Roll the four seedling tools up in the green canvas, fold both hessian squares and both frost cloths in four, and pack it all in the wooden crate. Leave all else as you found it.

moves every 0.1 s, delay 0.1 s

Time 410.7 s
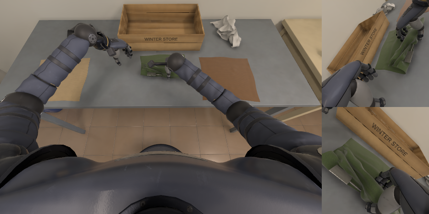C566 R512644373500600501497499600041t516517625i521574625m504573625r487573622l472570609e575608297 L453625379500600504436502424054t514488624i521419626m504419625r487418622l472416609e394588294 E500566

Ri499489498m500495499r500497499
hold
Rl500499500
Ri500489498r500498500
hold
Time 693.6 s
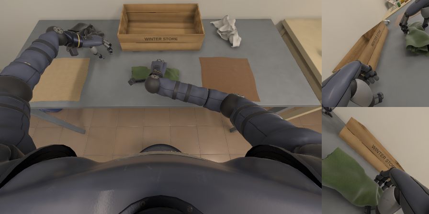C566 R497640369513593536501464593058t515510625i521583626m504583625r487577622l473580609e568604303 L424631394520597513419524446030t515476624i521431625m504430625r487430622l472428610e393577300 E500566

R500502499490499501500
R501501499490500501500
R501502499491500501500t501514499
R500502500491500501500
R500502500492500500500
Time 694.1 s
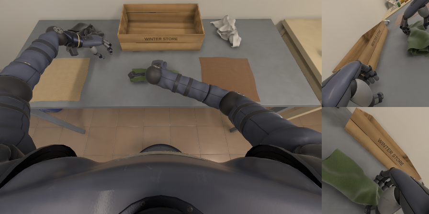C566 R497642368511598517501483598058t516510625i521583626m504583625r487578622l473580609e567603304 L424631394520597513419524446030t515476624i521431625m504430625r487430622l472428610e393577300 E500566

R500501500494500500500r501498499
R500501500496500501500i500492499m500495500r500498500l500497500
Rt500510498i500493499m500493499l500496500
R501502500499500500500t500509498i500493499m500493499l500495500
Rt500508499i500493499m500494500r500498500l500496500
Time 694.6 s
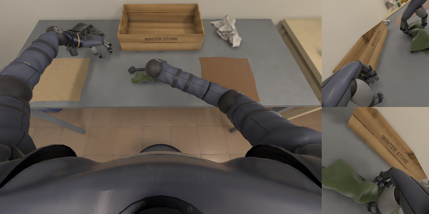C566 R496642368510599508501492600039t516523623i521575625m504579624r487576622l473576609e565602305 L424631394520597513419524446030t515476624i521431625m504430625r487430622l472428610e393577300 E500566

Rt500507499i500493499m500495500l500497500
Rt500506499i500493499m500495500r500498500l500497500
Rt500505499i500494499m500496500r500498500l500497500
Rm500496500l500497500
Rt500505499i500494499r500498500
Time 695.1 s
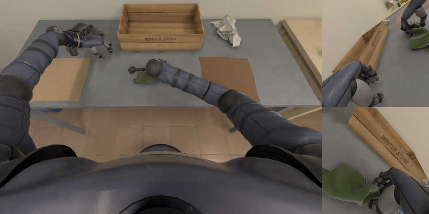C566 R496641368510599508500492600028t516528623i521570624m504573624r487573622l473571609e565602306 L424631394520597513419524446030t515476624i521431625m504430625r487430622l472428610e393577300 E500566

R501503499t500506499i500494500m500496500l500498500
Rr500498500
Rt501506499i500493499m500496500l500498500
Rt501506499m500496500r500498500l500498500
Rt501506499i500492499m500497500l500498500
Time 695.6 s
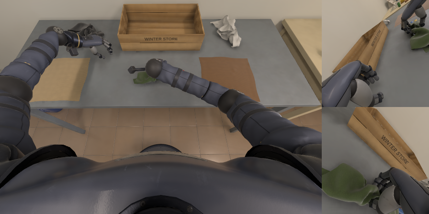C566 R496641368510599508500492600024t515530623i521570625m504569625r487570622l473568609e565602306 L424631394520597513419524446030t515476624i521431625m504430625r487430622l472428610e393577300 E500566

Rt501506499r500498500l500498500
Rt501506499i499491499m500497500l500498500
Rt501504499i499493498r500498500l500497500
Rt500503500m500498500
Rt500500501i500494499l500498500
